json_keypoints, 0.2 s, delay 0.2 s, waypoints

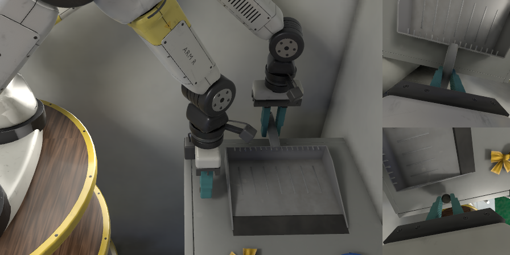R 526 17 39, 0 0 -100, 0 -100 0, 26. L 700 203 34, 0 0 -100, -100 0 0, 22. Camera 485 -566 725, 1 75 -66, 100 -2 0
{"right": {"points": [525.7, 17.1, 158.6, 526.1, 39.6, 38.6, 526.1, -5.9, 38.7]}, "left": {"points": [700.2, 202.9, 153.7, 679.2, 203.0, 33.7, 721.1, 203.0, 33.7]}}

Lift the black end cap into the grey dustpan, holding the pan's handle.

{"right": {"points": [606.4, 25.2, 198.6, 606.3, 44.9, 78.6, 606.2, 5.3, 78.6]}, "left": {"points": [699.8, 203.1, 153.7, 681.6, 202.9, 33.7, 717.4, 202.9, 33.6]}}
